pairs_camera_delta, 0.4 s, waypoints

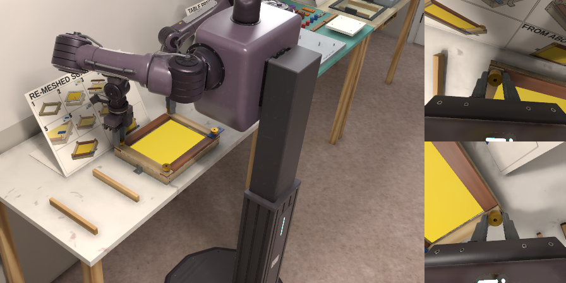R -158 -128 1899, -6 79 61, -44 -57 70, 27. L -319 -5 1721, -7 79 60, 41 -53 74, 27. Base. Camera 1131, 7 -79 -61

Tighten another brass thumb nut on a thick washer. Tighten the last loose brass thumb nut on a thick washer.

R: position x=-1 y=+1 z=+0 rotation rx=-0.2 ry=-0.3 rz=+0.1 grip=-27 | L: position x=+1 y=-1 z=+1 rotation rx=-0.2 ry=+1.8 rz=+1.3 grip=-27 | base forward=+0 left=+0 turn_left=+0.0
